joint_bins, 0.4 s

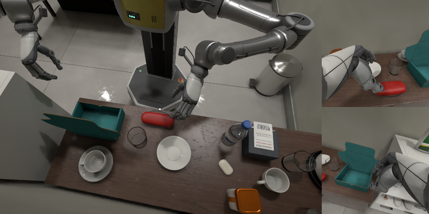R joints 50 73 -21 120 -103 75 -120, 543 -202 261, 4 39 -92, 100 1 4, 30, tips 15 27 134, 25 74 135, 6 73 135, -11 73 131. L joints 22 85 -13 134 -125 56 -90, 515 260 178, 30 -48 -82, -94 -32 -15, 83, tips 11 -1 134, 25 -101 135, 6 -101 135, -11 -102 131. Torso joints 643. Base. Camera 808 316 801, -39 -15 -91, -29 96 -3

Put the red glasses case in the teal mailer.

174 93 81 78 95 158 78 63 128 129 128 128 126 128 128 128 128 128 128 128 178 73 72 117 104 185 93 206 128 128 128 128 128 128 128 128 128 128 128 128 127 128 128 128
